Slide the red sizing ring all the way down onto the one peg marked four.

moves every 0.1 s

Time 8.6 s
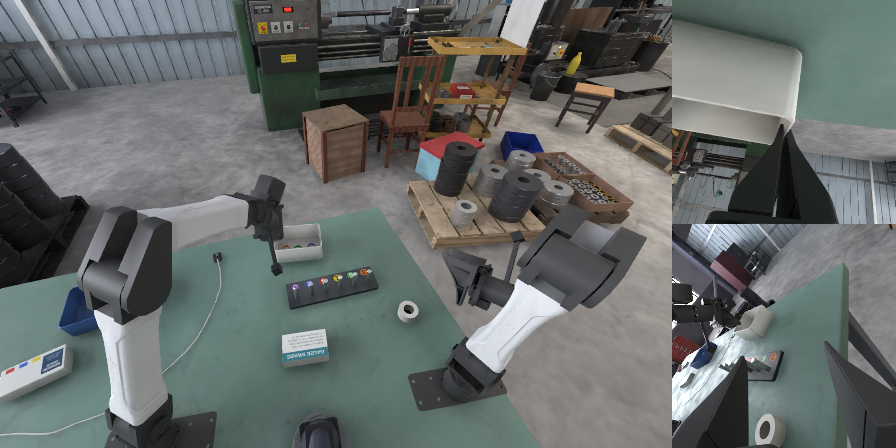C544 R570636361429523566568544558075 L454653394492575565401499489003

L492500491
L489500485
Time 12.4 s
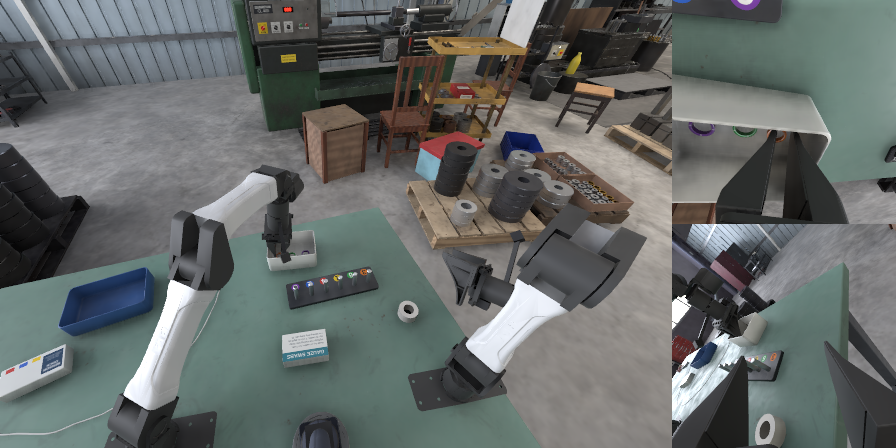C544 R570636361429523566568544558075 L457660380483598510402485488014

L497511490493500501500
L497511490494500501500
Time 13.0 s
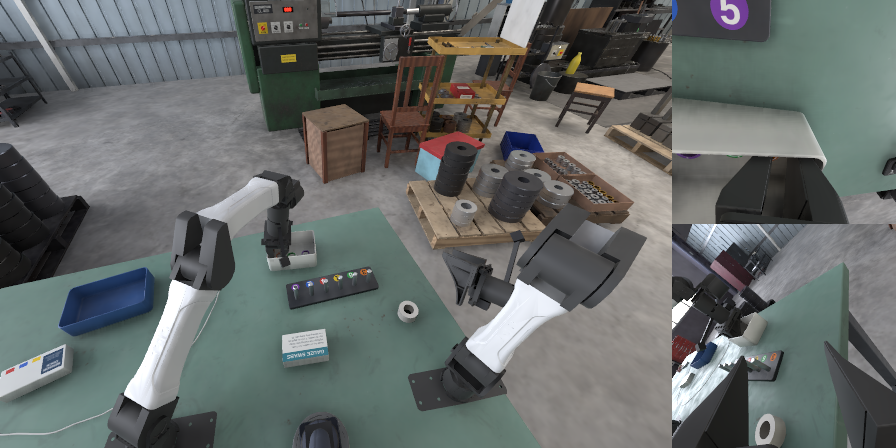C544 R570636361429523566568544558075 L456663377482598504402482489014

hold
hold
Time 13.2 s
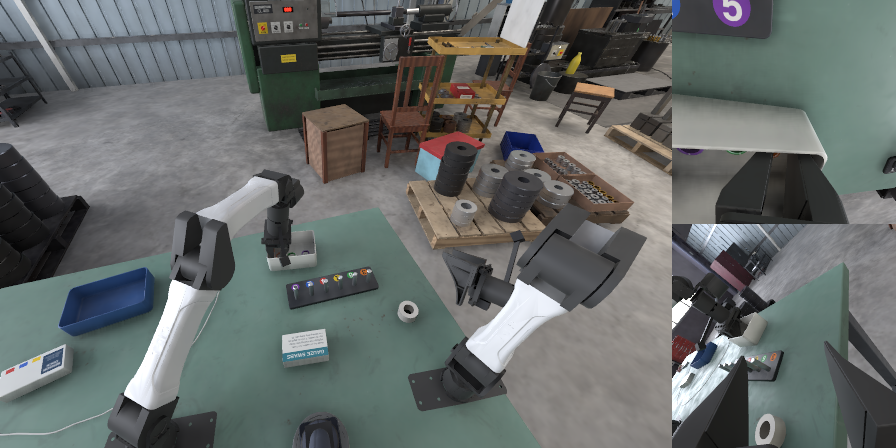C544 R570636361429523566568544558075 L456663378482598505402483489014

hold
L501503499
L501505499
L502507500
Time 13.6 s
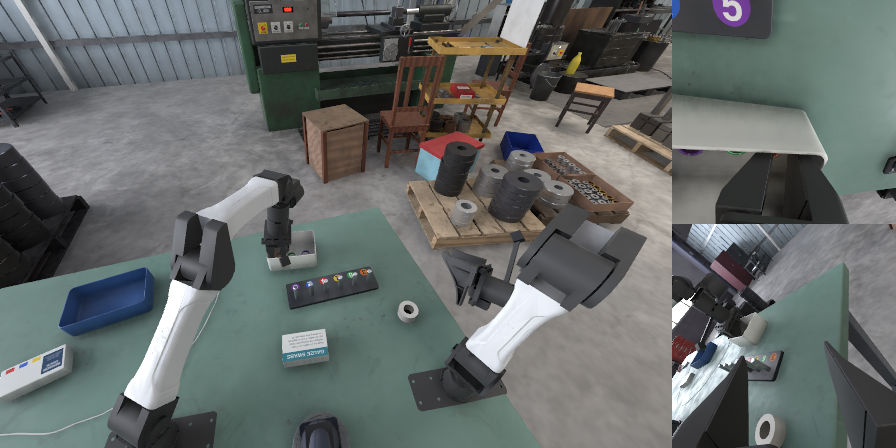C544 R570636361429523566568544558075 L456663378482598505402482489014

L502510500
L502510500
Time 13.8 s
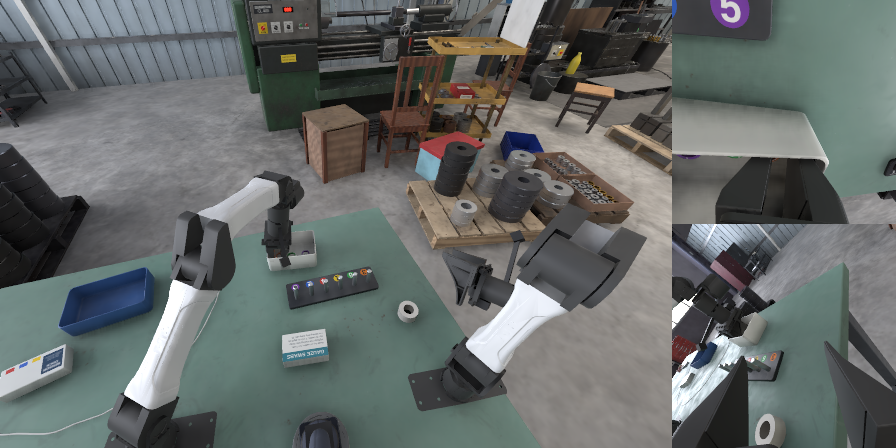C544 R570636361429523566568544558075 L456664378482598504402482489014

L502509501
hold
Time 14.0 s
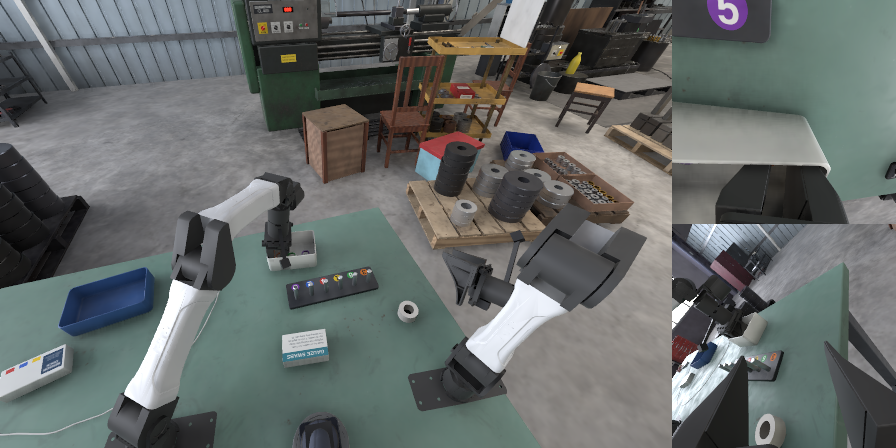C544 R570636361429523566568544558075 L456665377481598504402482489014

hold
hold
hold
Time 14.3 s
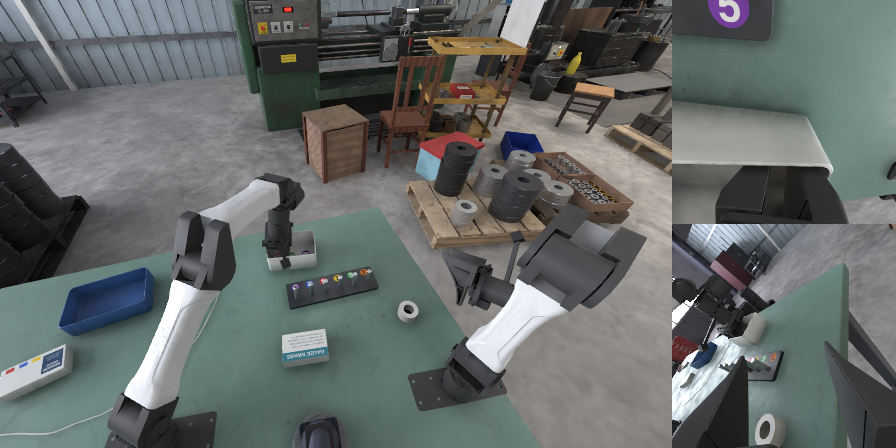C544 R570636361429523566568544558075 L456666378482598504402482489014

L501503500500500499493
hold
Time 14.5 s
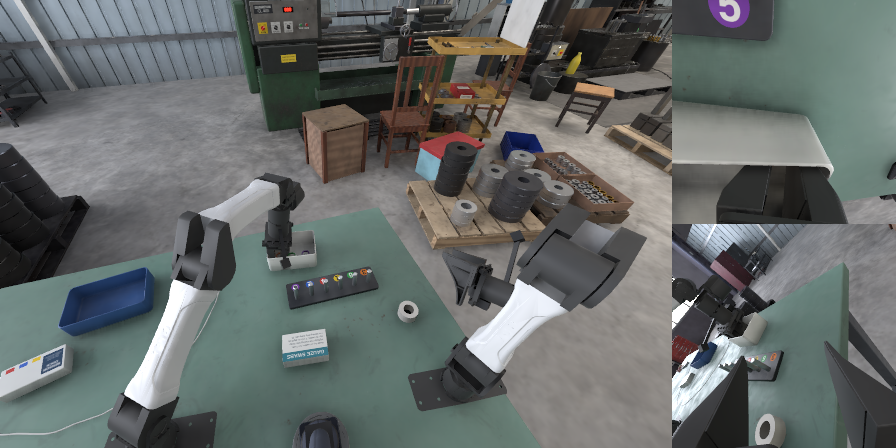C544 R570636361429523566568544558075 L456666378482598504402482489006

hold
hold
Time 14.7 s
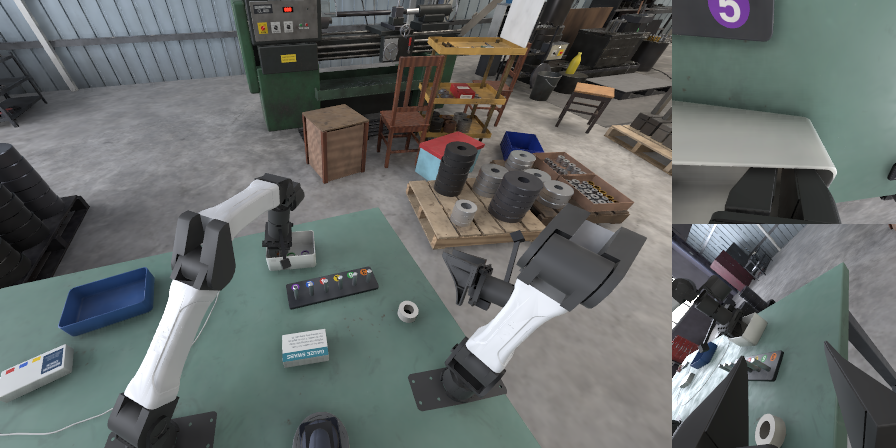C544 R570636361429523566568544558075 L456666378482598504402482489006

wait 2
L501499501
L502495502501500499500
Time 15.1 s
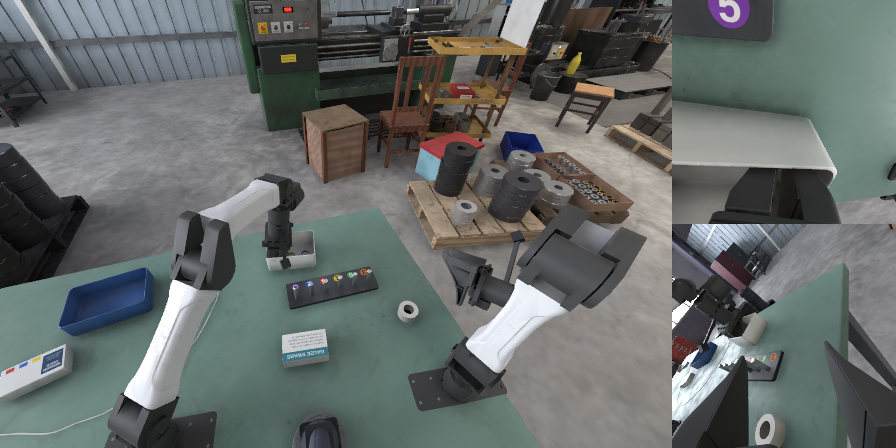C544 R570636361429523566568544558075 L456666378482598504402482489006

L503487505504500498500
L503477506506500497500
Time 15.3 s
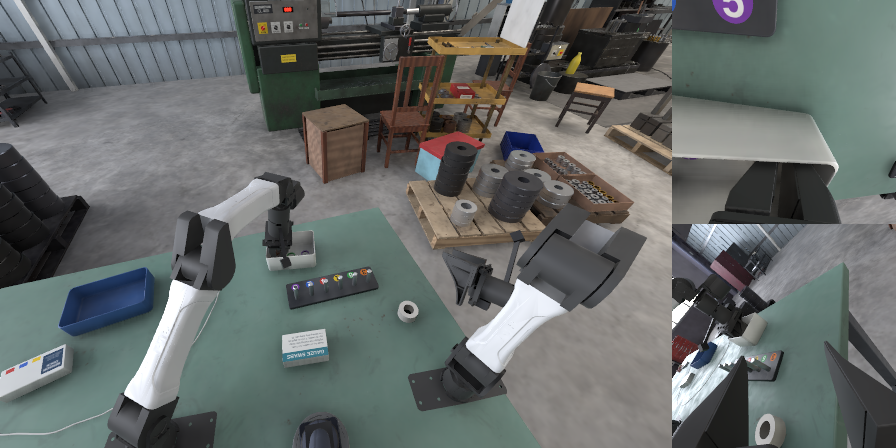C544 R570636361429523566568544558075 L457665378482598505402483489006

L504464507511500494500
L505453506514500492500
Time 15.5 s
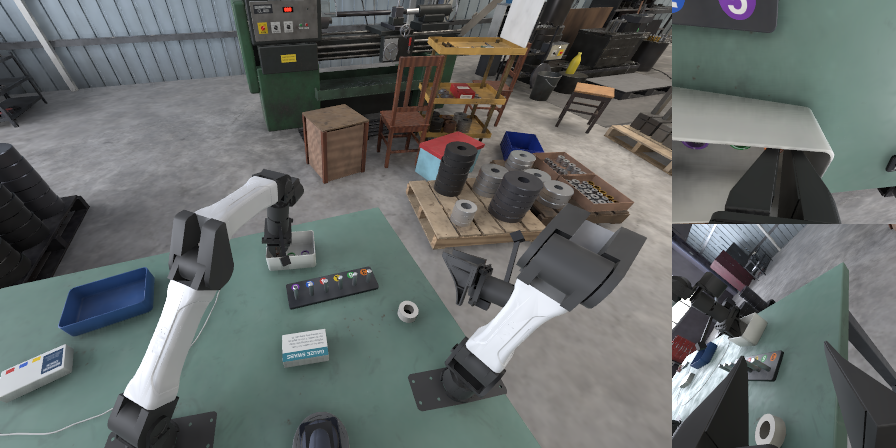C544 R570636361429523566568544558075 L457661379484598509402485488006

L505452497512501491500
L506458487508501491500
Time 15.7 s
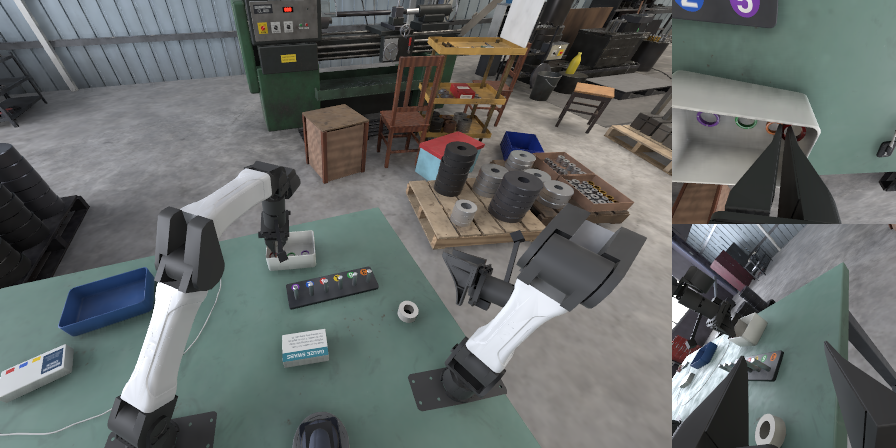C544 R570636361429523566568544558075 L457653379487598516401489487006

L504473468500501492500
L503487450492501494500
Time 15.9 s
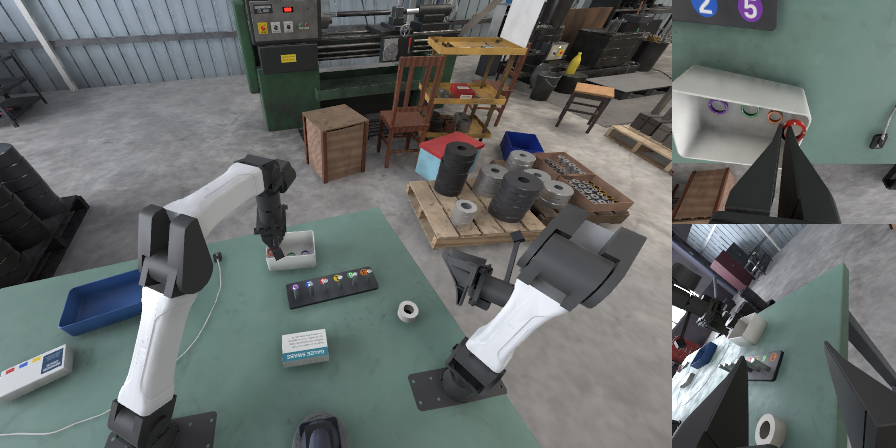C544 R570636361429523566568544558075 L457647376491598518401493488006

L502504442489501495500
L503517444489500496500
